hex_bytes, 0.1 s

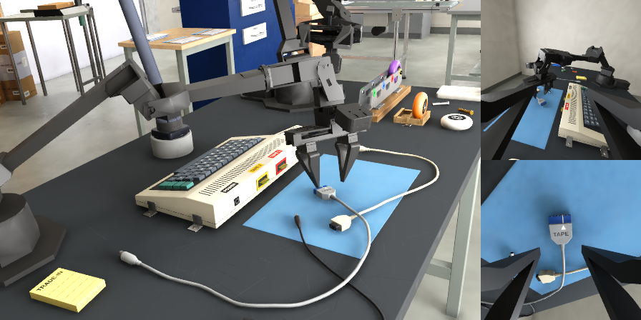R 135 399 783, 6 98 -21, 92 3 40, 52. L 157 206 1056, -39 13 -91, -92 -5 39, 66. Camera 442, -3 41 91, 100 8 0

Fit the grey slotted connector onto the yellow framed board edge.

8367F68898108187F0365800800800800800800000
